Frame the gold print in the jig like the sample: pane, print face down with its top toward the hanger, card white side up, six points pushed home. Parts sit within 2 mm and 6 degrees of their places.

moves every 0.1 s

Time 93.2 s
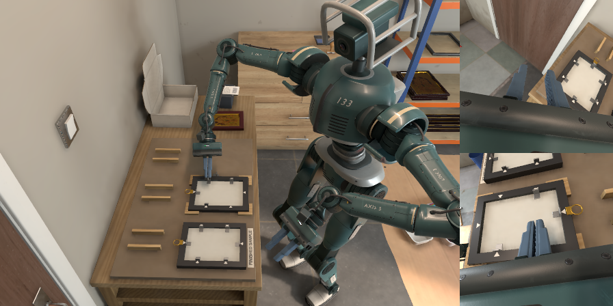C543 R479742474502562422400500497002e497661574 L525712376428558462453499588030e627659361

R551503478499503500500
R550505479500503500500
R547506481500503499500
R535504485e493507484
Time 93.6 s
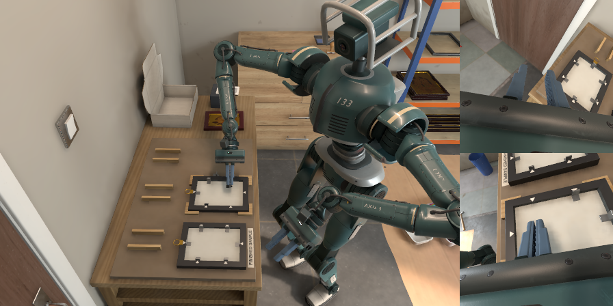C543 R499743465499562421400500501002e493661567 L525712376428558462453499588030e627659361

R523503491500501500500e496507489
R510501496e499505497
Re500503500
hold
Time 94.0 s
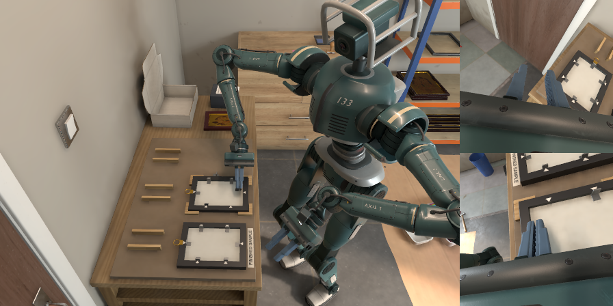C543 R506744463498562421400500502002e493664564 L525712376428558462453499588030e627659361

hold
R500507500
R500513500
R501514500
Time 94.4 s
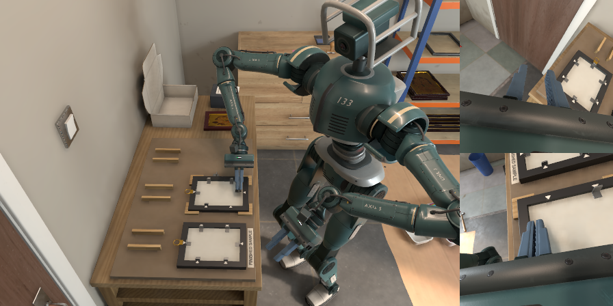C543 R505747463498562421400500502002e493666564 L525712376428558462453499588030e627659361

R502510500
R503505500500500499500
R506502500500500498500
R510502500500499495500
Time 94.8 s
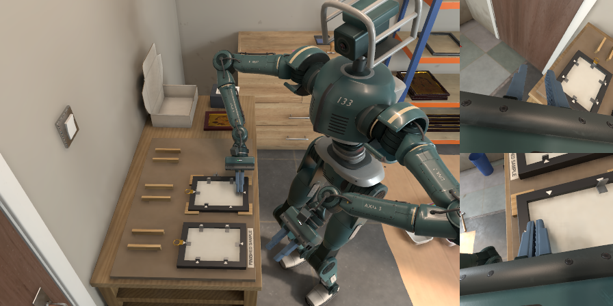C543 R507749463499562421400501502002e493669564 L525712376428558462453499588030e627659361

R514503500500499492500
R516504500500498489500
R519505500500497489500
R517506501500497491500
